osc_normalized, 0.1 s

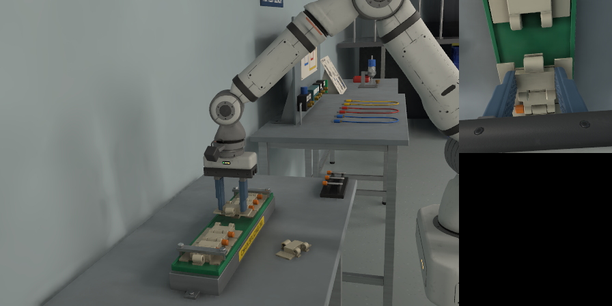R 577 101 84, 0 0 -100, 100 -4 0, 41. Camera 273 1074 476, 29 -92 -26, -96 -28 -6

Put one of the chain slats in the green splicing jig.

[-0.001, 0.003, -0.006, 0.000, 0.000, 0.000, 0.43]
